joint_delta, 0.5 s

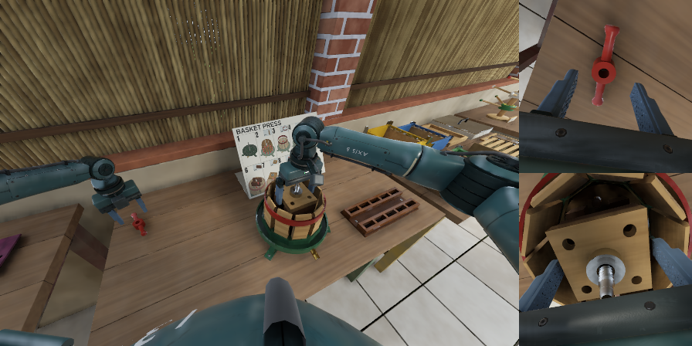R joints 84 23 -86 87 -95 91 -146, 491 -68 174, -1 1 -100, -49 87 2, 106. L joints 87 71 -110 81 93 -67 -122, 443 487 67, 0 -1 -100, 75 -67 0, 64. Torso joints 432. Base. Camera 114 8 570, 76 7 -64, 9 -100 0

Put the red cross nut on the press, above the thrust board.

R533508520511529535509500 L472488497484503524518500
